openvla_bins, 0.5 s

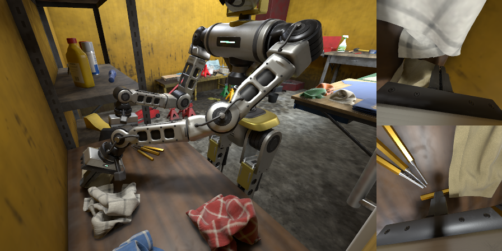R -286 67 798, -11 92 39, -83 13 -54, 0. L -330 181 573, -68 71 20, -58 -35 -73, 3. Base. Camera 1269, -2 -89 -46

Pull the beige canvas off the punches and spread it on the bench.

147 119 145 128 128 128 0 128 128 128 128 128 128 1 128 128 128
